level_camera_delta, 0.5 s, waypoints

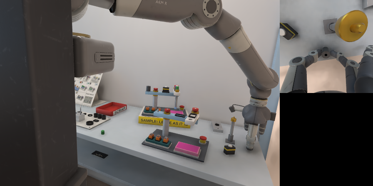R 501 355 700, 4 100 5, 60 -6 79, 26, tips 0 -27 176, 30 122 160, 0 22 178, -30 120 161. Base. Camera 385, 1 21 98, 100 -4 0

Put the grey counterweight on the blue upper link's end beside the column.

R500493500501500500479t500517495i500498502m500477491r500500501 B500500500
